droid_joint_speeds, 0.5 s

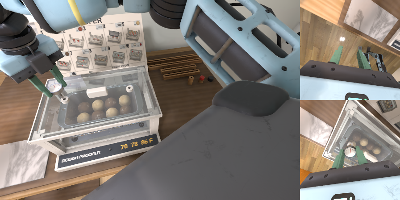R joints 133 5 -99 74 109 -88 44, 527 20 231, 1 1 -100, 39 -92 0, 35. L joints 125 78 -87 114 95 -96 27, 432 409 213, 9 -2 -100, -17 -99 1, 45. Torso joints 425. Base. Head -36 52. Camera 165 -44 506, 50 -36 -79, -58 -81 0

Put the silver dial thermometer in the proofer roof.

[-0.04, 0.00, -0.01, 0.02, -0.03, 0.03, 0.01, 0.72, 0.00, 0.00, 0.00, 0.00, 0.00, 0.00, 0.00, 0.59, 0.000, 0.000, 0.000, 0.000, 0.00, 0.00]
